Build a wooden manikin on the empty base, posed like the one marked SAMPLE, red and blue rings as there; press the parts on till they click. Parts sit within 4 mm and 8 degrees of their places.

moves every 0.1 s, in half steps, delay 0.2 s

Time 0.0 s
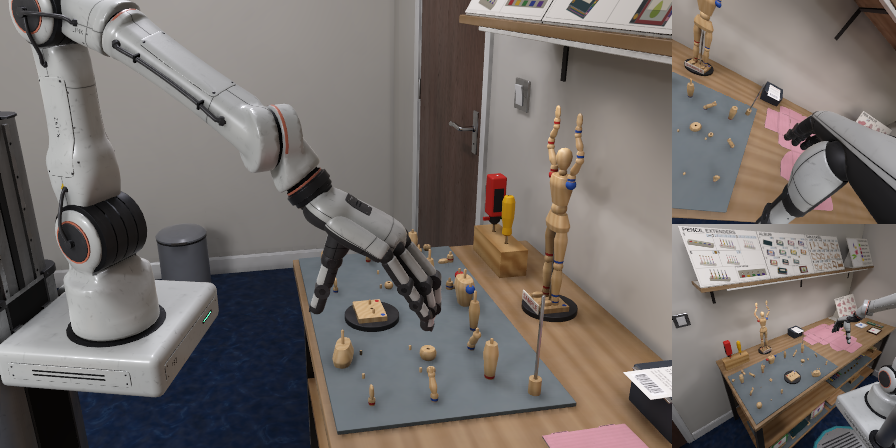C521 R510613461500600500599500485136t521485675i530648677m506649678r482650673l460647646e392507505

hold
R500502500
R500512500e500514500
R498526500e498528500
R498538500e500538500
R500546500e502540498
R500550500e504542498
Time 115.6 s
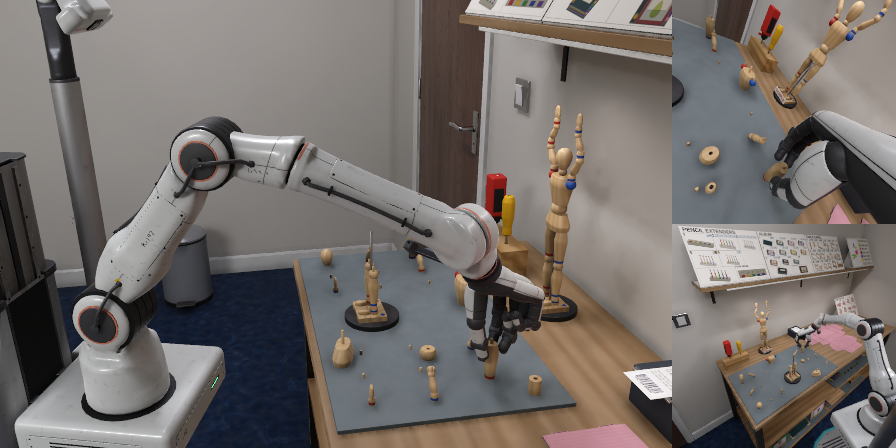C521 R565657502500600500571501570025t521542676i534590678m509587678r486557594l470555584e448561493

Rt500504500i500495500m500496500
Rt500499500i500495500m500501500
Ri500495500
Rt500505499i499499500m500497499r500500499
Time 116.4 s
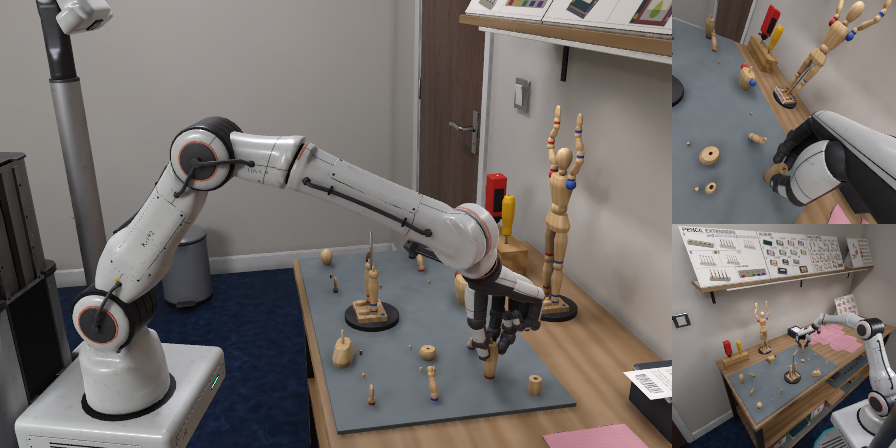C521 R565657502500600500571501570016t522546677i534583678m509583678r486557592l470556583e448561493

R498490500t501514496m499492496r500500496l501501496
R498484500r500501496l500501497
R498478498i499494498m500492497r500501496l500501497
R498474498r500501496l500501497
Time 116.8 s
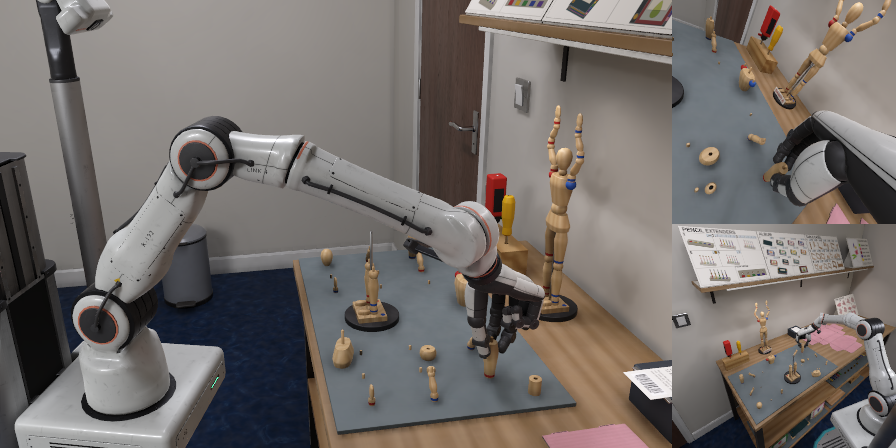C521 R565656502500600500571501570015t522547676i534583677m508583678r486557586l470557578e448561493

R498472500
R498476500r499501497l500501497
R498484500
Rr499502498l500501499
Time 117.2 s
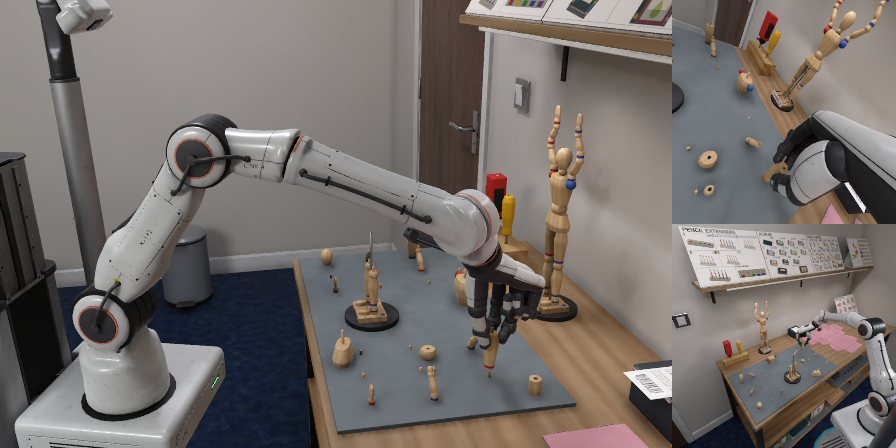C521 R565650502500600500572500570015t522547676i534583677m509583678r486558582l470558574e447560493

hold
hold
R498486500
R498470500
R494452504502500502500
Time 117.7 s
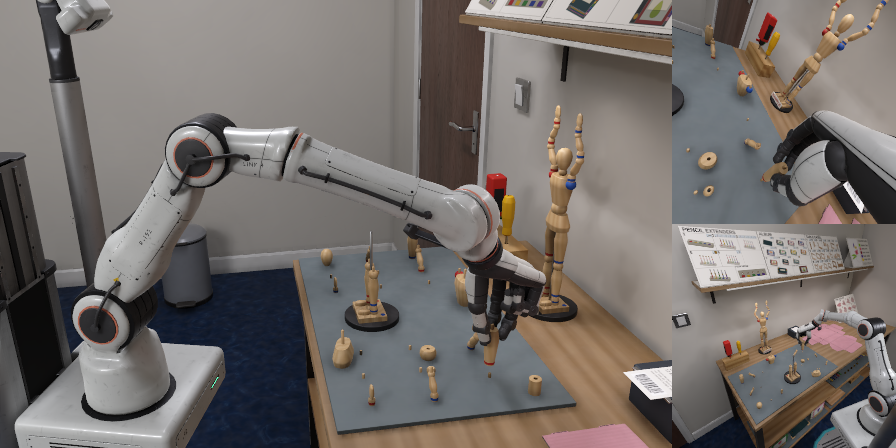C521 R565649502500600500571501570015t522547676i534583677m509583678r486560580l469559572e447560493

R490438512506500504500
R484426524512498508500t500514496i498493498m500491496r500501499
R476418536516498510500
R466422548522500512500
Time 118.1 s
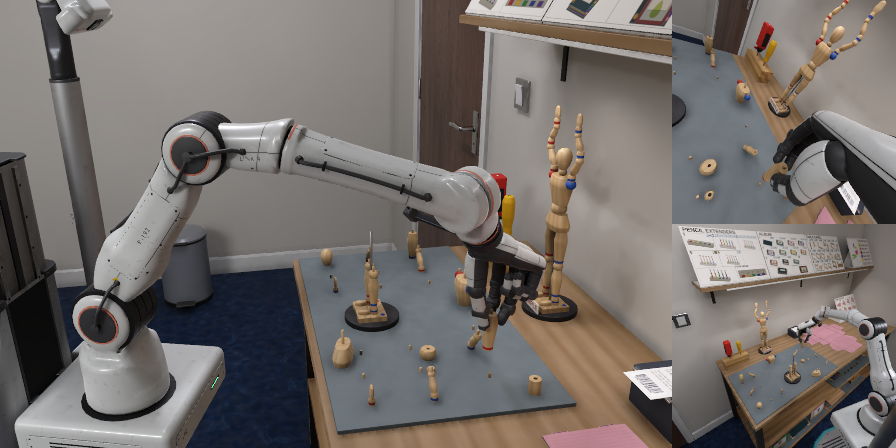C521 R564640504498600502572500570015t522547676i534583677m509583678r486560580l469559573e445559493

R460428560526500516500t501516495
R455440566528498516500t501518494i499492497m499490495
R451450572530498516500t501519494m499489495
R449458574526498516500i498491497
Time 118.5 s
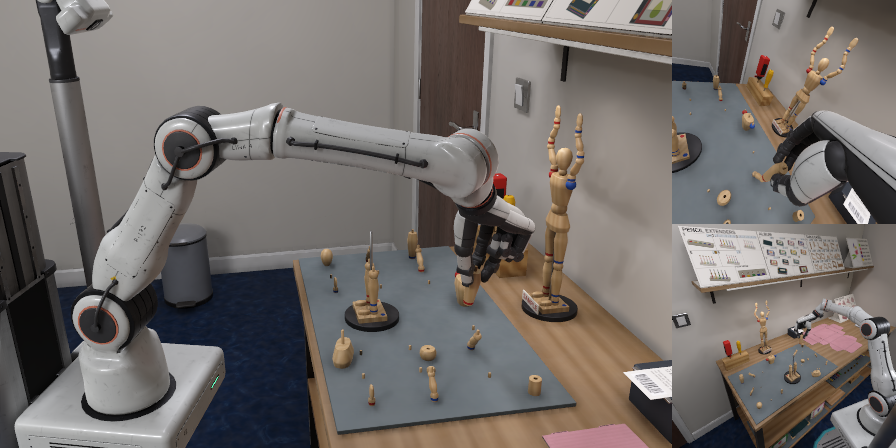C521 R558623515490598517571495570015t522547676i534583678m509583678r486561579l469559572e442557494

R447464578522500514500
R443472582516500508500
R439474585510500504500
R437478585502502500500t501516496i499493498m500490496
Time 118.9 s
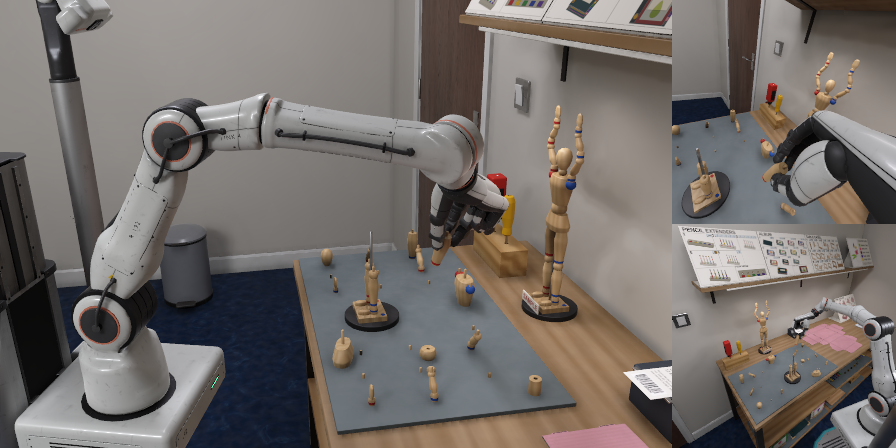C521 R546614532480592534572490569014t522547676i534583678m509583678r486561579l469559572e436554497

R435482585494502496500t501518495i499492498m500489495
R433486583484502492500
R433488581478504488500t501519494i498492497
R437494571476504486500
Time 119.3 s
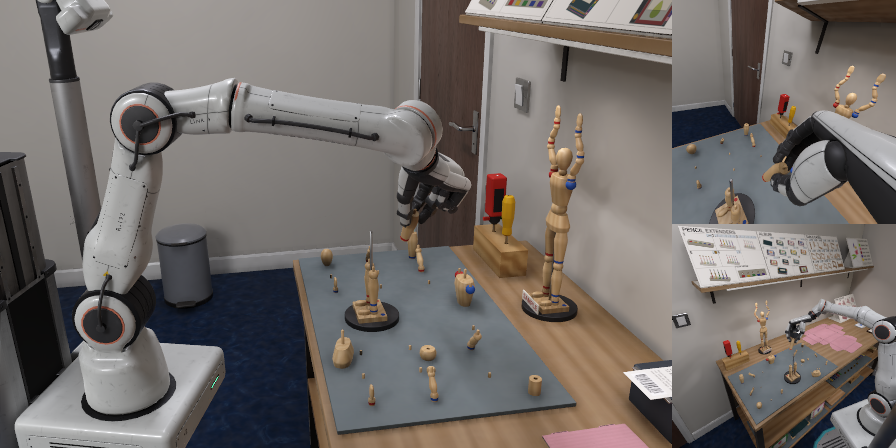C521 R533609551480591536572489568014t522547676i534583678m509583678r486561579l469559572e422548502

R440500558474502486500
R450508540476502486500
R456514526478502486500
R468522504480502488500
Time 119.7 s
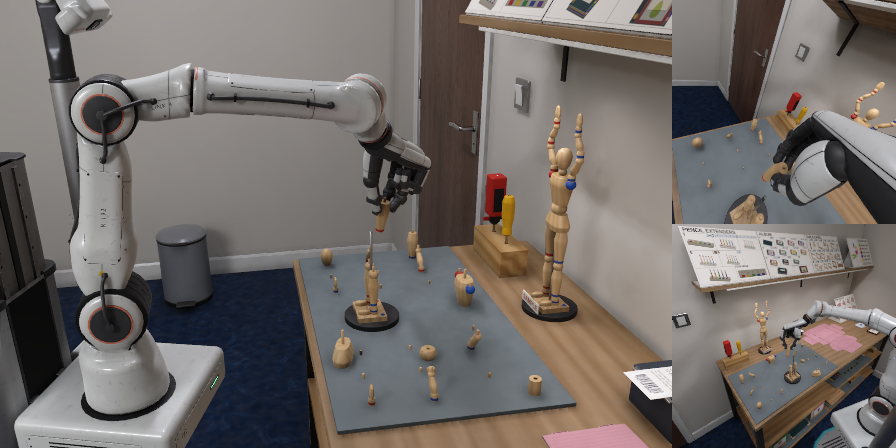C521 R520609566490598518573495568014t522547676i534583678m509583678r486561579l469559572e405545504

R480530488482502490500
R490536482488500494500
R496536484494500496500
R500528488t501516495i498493498
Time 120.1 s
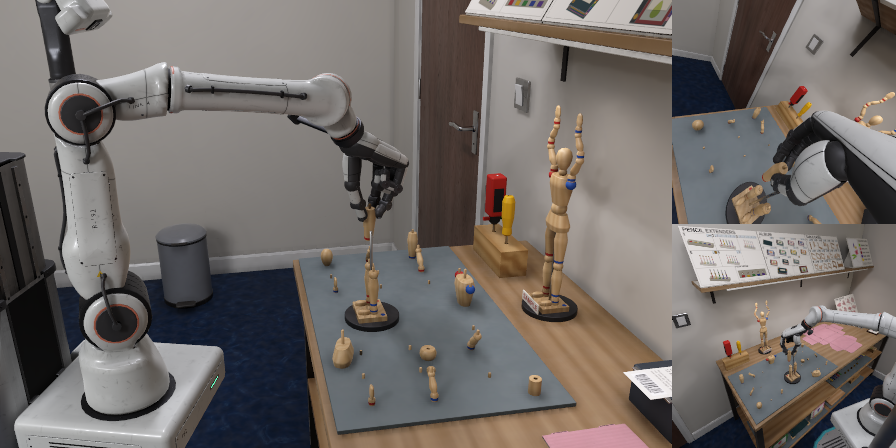C521 R513614567499600502575499567014t522547676i534583678m509583678r486561579l469559572e396545502

R498518494t501512497i499495499m499491496
R498508498
Ri499494498
hold
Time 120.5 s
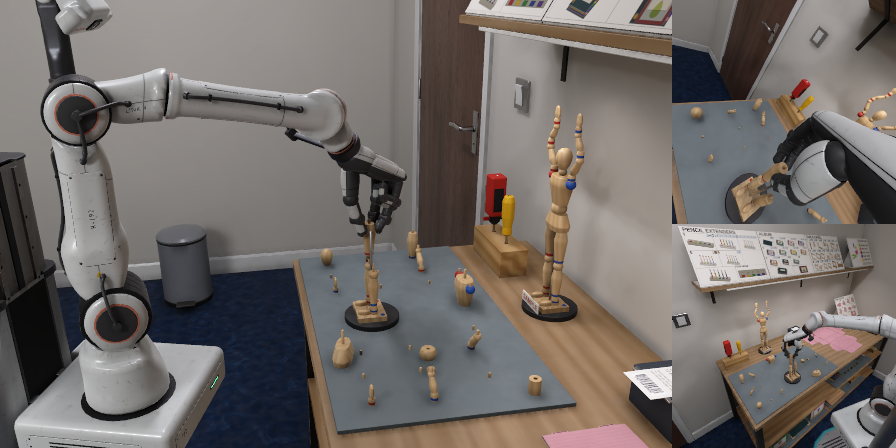C521 R513621565501600499575500567015t522547676i534583678m509583678r486561579l469559572e396545502

hold
R500502498
R500504498502500502500
R500506498
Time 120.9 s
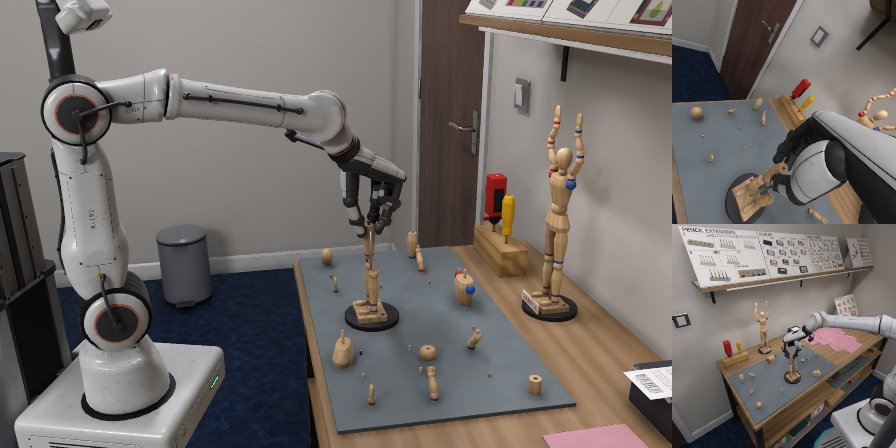C521 R513621565501600499575500567015t522546677i534582678m509582678r486561579l469559572e396545502

R500506498
R498508498
R498508498
R498504498
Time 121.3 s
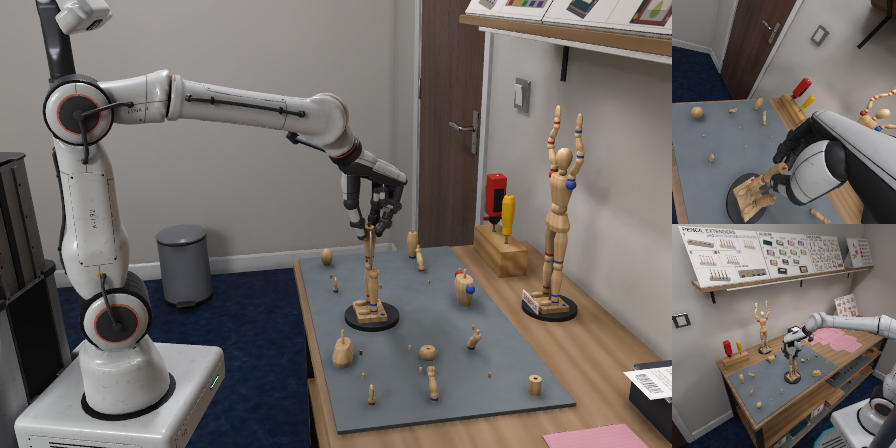C521 R513623565500600500574500567015t522546677i534582678m509582678r486561579l469559572e396545502

hold
hold
R500502498t501516495m499490495
R500504498t501520493i498492497m499488494
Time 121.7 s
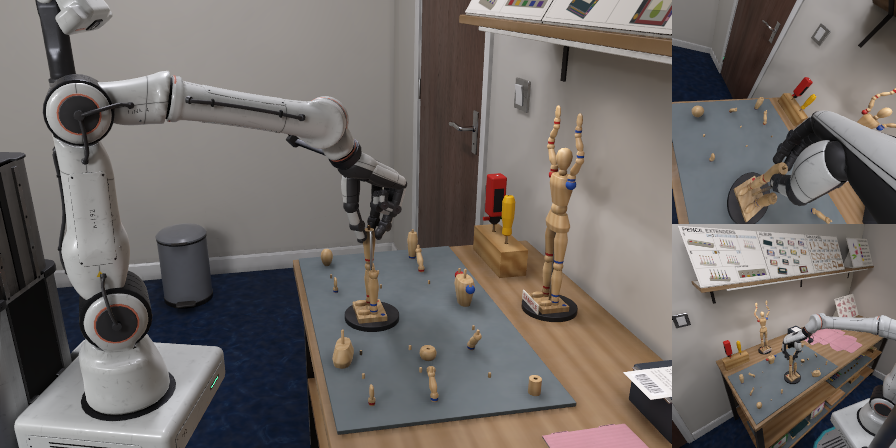C521 R513624565500600500575500567015t522546677i534582678m509582678r486561579l469559572e396545502

R498504498t501521493
R498504498t501521494i498490497m500487494
R498508498
R498512498
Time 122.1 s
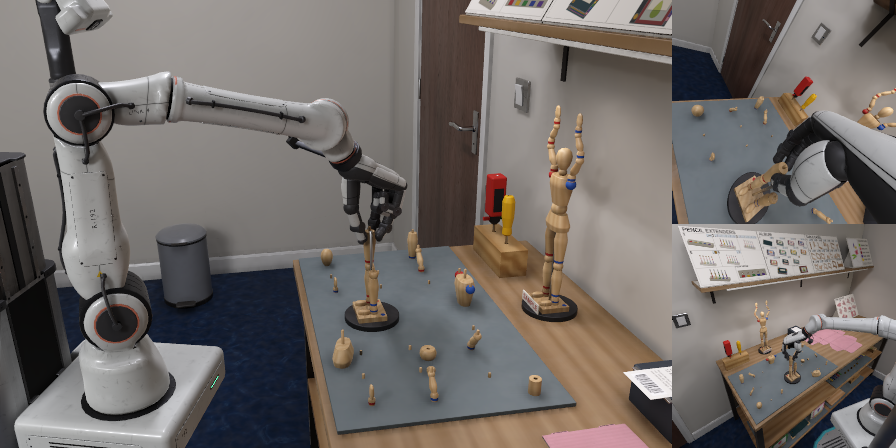C521 R513625565500600500575500567014t522547676i534583678m508582678r486561579l469559572e397545502

R498518498t501524492i498489496m499485493
R498524498t502527490i497488495m499484492
Rt502530489i497486495m499483491
Rt503531489i497486495m499485493
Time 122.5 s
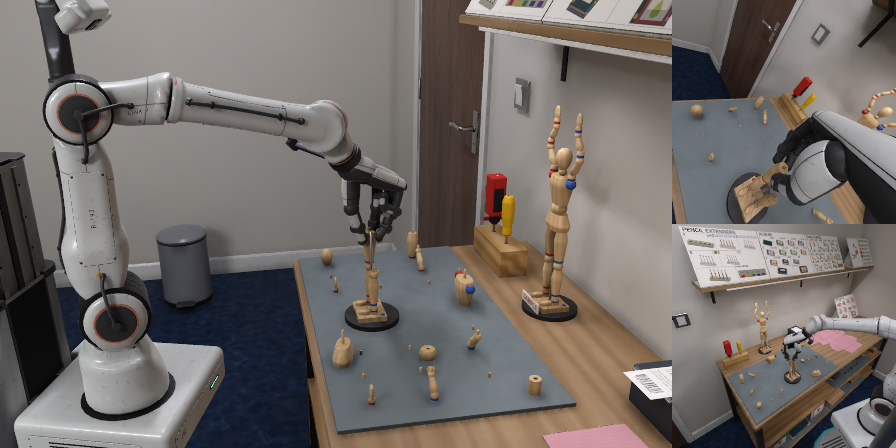C521 R514626565501600501575499567014t522547676i534582678m509582678r486561579l469559572e397545502

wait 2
R498514498
R498508498
R498500498
R498496498
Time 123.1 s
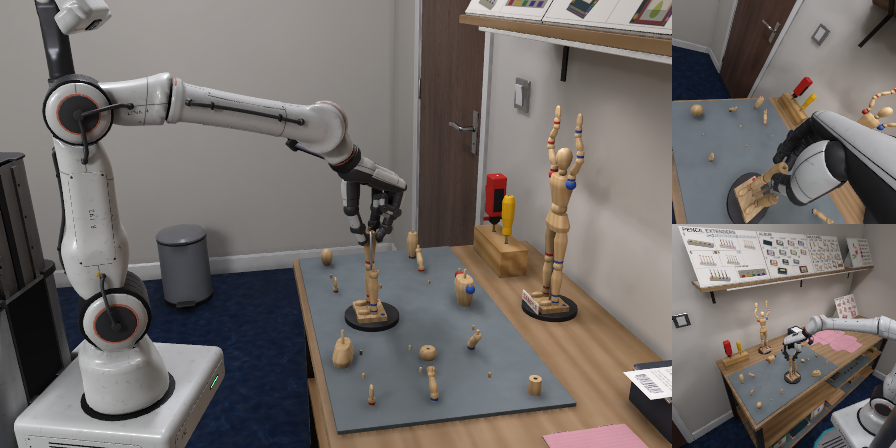C521 R513626565501600501575499567013t521547676i534582678m508582678r486561579l469559572e397545502

R498494498
Rt502524492i498489496m500487494r500501499l500500499
Rt502523492
Rt502526491i497487496m500486494
R500496498t502521493i498490496m500489495
Rt500507498i499496499m500496498
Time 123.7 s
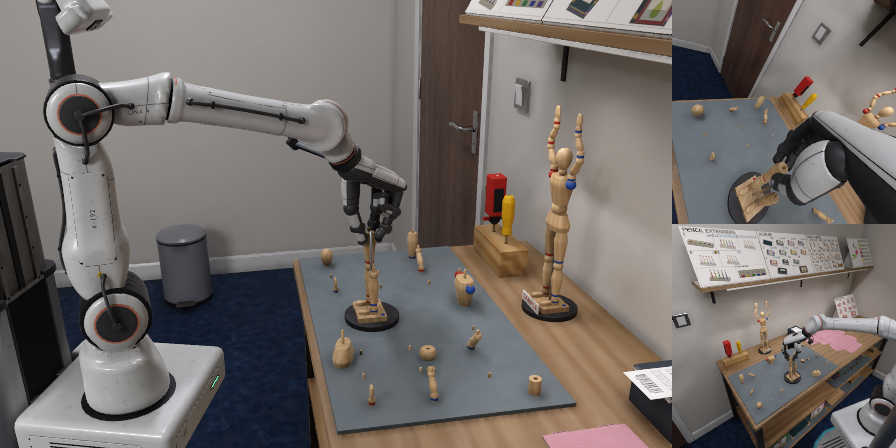C521 R513626565500600500575500567014t522547676i534583678m508582678r486561579l468559572e396545502

R498498498t500499500i500501500m500501500
Rt500499500m500502500
Rt500499500i500502500m500502500
Rt500498500i500502500m500502500
Rt500495500i500507500m500507500r500499502l500499502
Rt500490500i500511500m500512500r500495505l500499504
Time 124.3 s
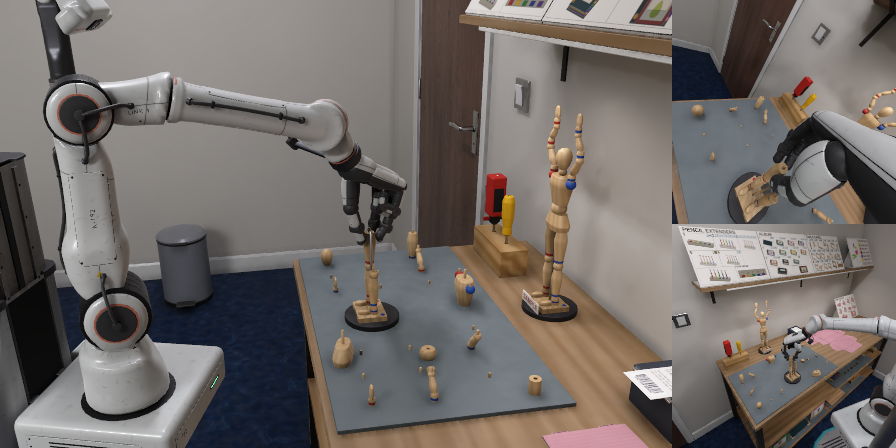C521 R513625565500600500575500567019t522545677i534585678m508585678r486561579l468559572e397545502

Rt500493500i500510500r500499507l502496506
Rr500499505l502498507
Rr500499509l501499503
R500494498l500500502
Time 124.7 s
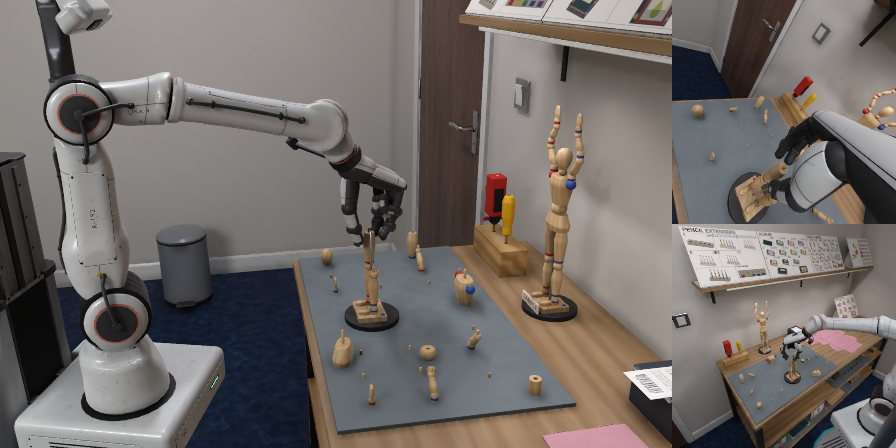C521 R513626565500600500575500567039t521536677i534596678m508596678r486558585l469556577e397545502

R500484498r500500505l500500502
R498470498r500500502
R498454498l501500502
R500448504500502500500l501500503
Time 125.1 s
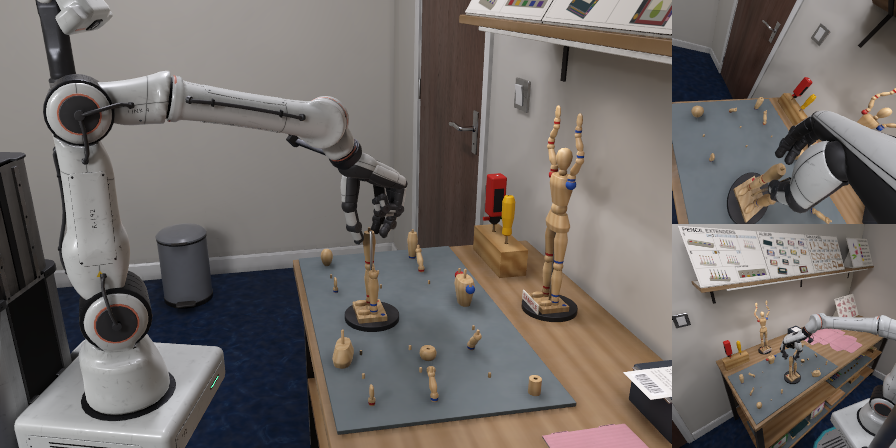C521 R513623565500600500575500567040t521536677i534597678m508597678r486557593l469556581e397545502

R506452516500506500500
R514466532500508500500l500500502
R522480552500510500500
R529494570500512500500
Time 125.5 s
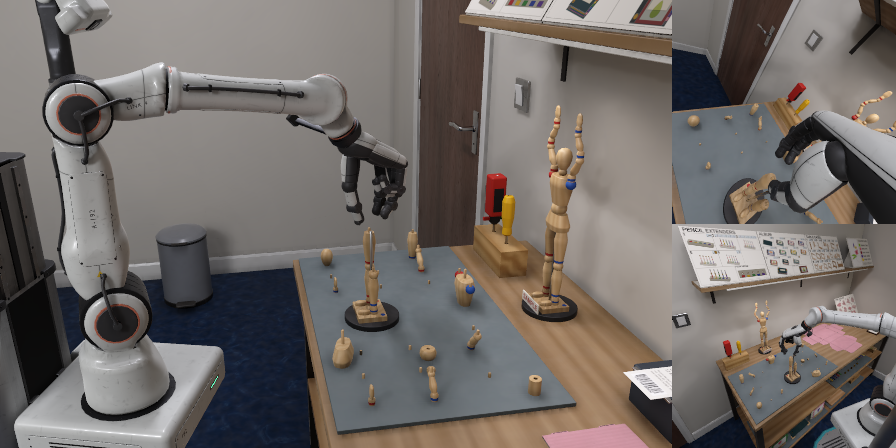C521 R514613568500600500577500564040t521536677i534597678m508597678r486557594l470556584e396545502

R533508582500514500500
R535518588502518500500
R537526590502520498500
R537530588502520498500
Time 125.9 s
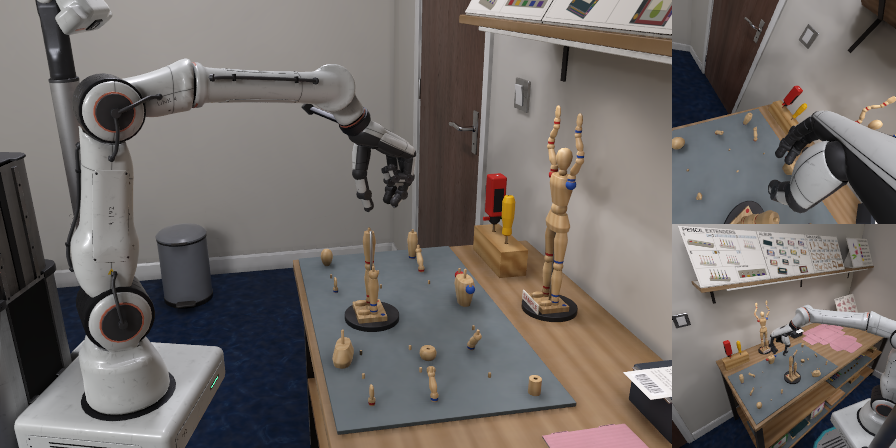C521 R521613584499600500583501556040t521536677i534597678m508597678r486557594l470556585e406545507

R535534588502520498500
R535536586502520498500
R535538586500520496500
R535542586500520496500
